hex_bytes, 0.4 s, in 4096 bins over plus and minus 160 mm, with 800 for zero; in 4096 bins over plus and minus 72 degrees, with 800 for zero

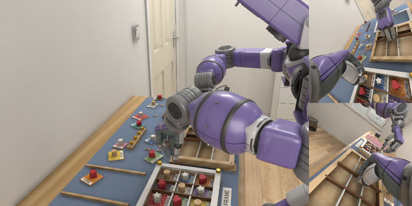R 171 491 866, 1 99 -11, -24 -10 -96, 0, tips 15 40 124, 24 54 125, 6 53 125, -10 43 56. L 32 426 672, 0 100 -1, 40 -1 -92, 12, tips 15 -33 125, 23 -60 125, 7 -60 125, -10 -40 66. Base. Camera 531, -2 37 93, 100 5 0

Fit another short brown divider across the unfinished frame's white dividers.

8087FC8427FF7E27FDFFF800800800800800800800800800800800800800800800800800800E02800800800800800800800800800800800800800800800
